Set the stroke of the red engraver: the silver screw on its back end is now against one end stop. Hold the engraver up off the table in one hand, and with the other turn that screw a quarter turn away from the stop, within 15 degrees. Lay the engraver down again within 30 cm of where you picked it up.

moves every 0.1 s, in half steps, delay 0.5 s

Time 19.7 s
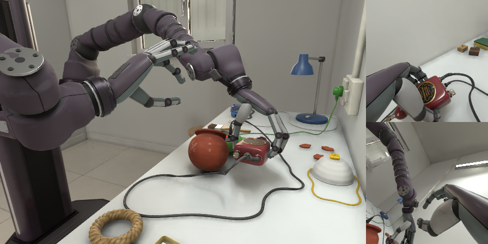C518 R494525375577542548525411539058t519528640i521570641m504631639r486628632l468621612e374477359 L540567390488596476414502550069t515499640i521415640m504416641r487419636l472419621e464481480

L501512508
hold
hold
hold
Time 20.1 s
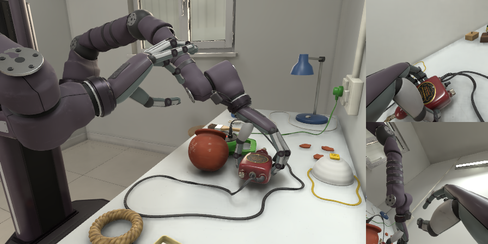C518 R494525375577542548525411539058t519528640i521570641m504631639r486628632l468621612e374477359 L542577392493598480412503547069t515500640i521415640m504416641r487419636l472419621e462484476

L497502503t500486500i500508500m500505499r500502500
Lt499500500i499500500m500501500r500501500
Lt500502500i500498500m500498500r500498500l500498500
Lt500504500i500496500m500496500r500495500l500495500
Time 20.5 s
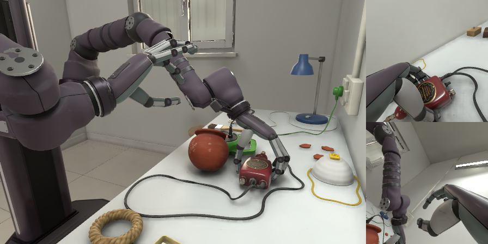C518 R494525375577542548525411539058t519528640i521570641m504631639r486628632l468621612e374477359 L542580392494598480411504546069t516500640i521415641m504416641r487419636l472419621e461486474

Lt500511500i500490500m500489500r500490501l500484500
L497498503t500515499i500485500m500486500r500484500l500481500
Lt500510500i500491500m500490500
Lt500503500i500498500
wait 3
